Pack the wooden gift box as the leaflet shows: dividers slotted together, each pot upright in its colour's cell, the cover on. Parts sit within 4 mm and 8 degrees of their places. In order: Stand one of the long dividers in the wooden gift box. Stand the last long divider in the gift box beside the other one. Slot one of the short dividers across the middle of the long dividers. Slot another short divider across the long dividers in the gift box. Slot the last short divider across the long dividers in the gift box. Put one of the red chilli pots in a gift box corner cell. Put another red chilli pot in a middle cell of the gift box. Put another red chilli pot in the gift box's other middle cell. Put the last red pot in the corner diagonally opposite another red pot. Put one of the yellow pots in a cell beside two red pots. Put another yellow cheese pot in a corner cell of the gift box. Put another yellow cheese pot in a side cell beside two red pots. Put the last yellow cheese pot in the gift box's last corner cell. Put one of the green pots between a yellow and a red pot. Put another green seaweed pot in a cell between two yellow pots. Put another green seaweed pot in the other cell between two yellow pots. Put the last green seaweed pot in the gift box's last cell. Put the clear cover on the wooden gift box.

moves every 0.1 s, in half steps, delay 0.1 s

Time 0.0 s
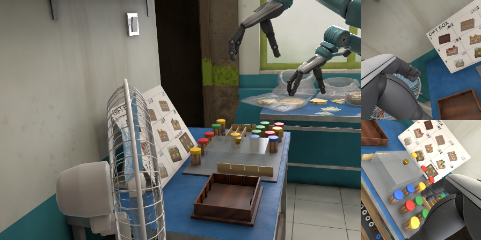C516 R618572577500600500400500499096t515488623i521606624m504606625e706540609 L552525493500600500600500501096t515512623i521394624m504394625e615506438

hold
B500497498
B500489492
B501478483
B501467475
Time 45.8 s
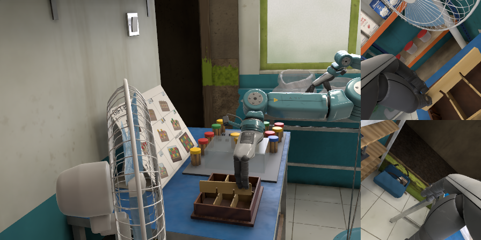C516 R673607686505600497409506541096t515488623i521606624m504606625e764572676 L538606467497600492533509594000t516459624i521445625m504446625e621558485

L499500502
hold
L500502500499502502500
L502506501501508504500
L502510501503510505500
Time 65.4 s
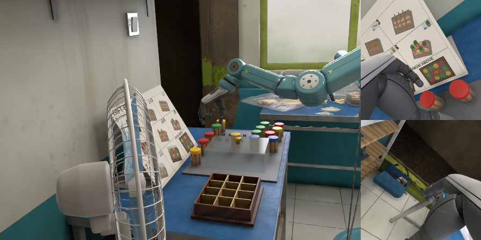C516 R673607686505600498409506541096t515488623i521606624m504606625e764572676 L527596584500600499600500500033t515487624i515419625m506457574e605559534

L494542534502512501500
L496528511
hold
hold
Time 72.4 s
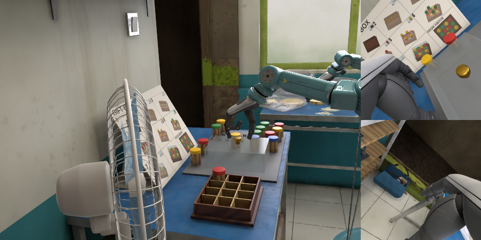C516 R673607686505600497409506541096t515488623i521606624m504606625e764572676 L550594536499600500594500467033t515486624i515420625m506456574e626557479

L567500596502520501500
L567500596502522499500
L567500594501522498500
L567500594501520498500
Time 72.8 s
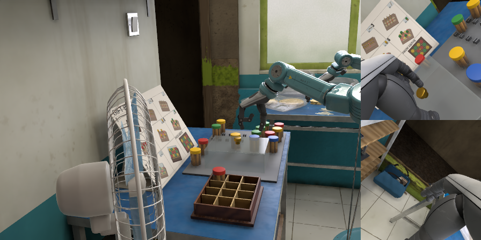C516 R673607686505600498409506541096t515488623i521606624m504606625e764572676 L564594556499600500588501453033t515486624i515420625m506456574e624563486

L567500594501520498500
L567502594500522500500
L566502593500522500500
L566500593500520500500
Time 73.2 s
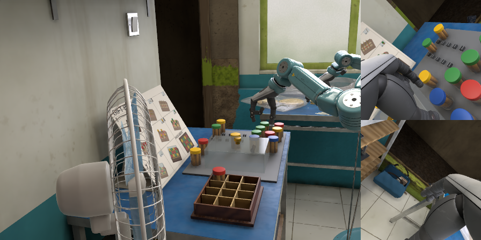C516 R673607686505600498409506541096t515488623i521606624m504606625e764572676 L576594574500600500581500441033t515486624i515420625m506456574e622568495

L567502594501520498500
L567508594501520498500e490522572
L566516591500520500500
L563526588500520500500
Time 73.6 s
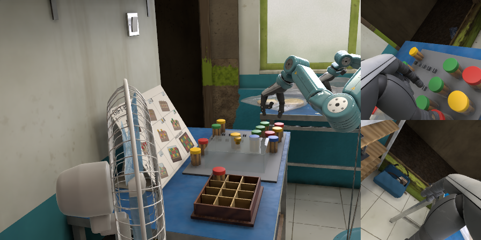C516 R673607686505600498409506541096t515488623i521606624m504606625e764572676 L592596596500600500570500429033t515486624i515420625m506456574e619575514

L551536572500516500500
L532542545502510501500
L516534522502506499500
L505518506
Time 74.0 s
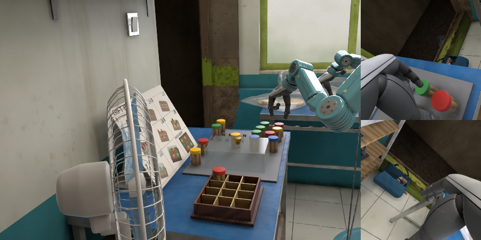C516 R673607686505600497409506541096t515488623i521606624m504606625e764572676 L601603609500600500563500422033t515486624i515420625m506456574e622579522

hold
hold
hold
L500516500t501495500i500505500
